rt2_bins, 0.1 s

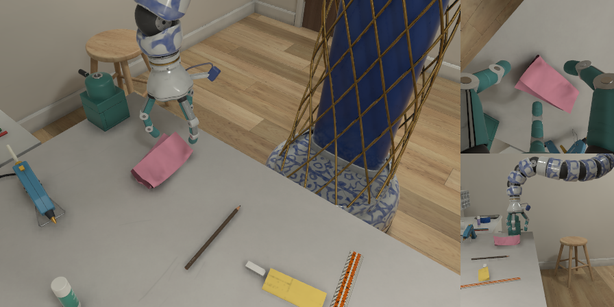R 706 -118 83, -1 10 -99, 95 33 2, 84, tips 0 -50 147, 43 25 147, -43 25 147. Camera 1129 370 618, -56 -46 -69, -64 77 1

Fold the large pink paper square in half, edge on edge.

0 125 127 126 131 128 122 104 128 128 128 128 128 128 128 128 128
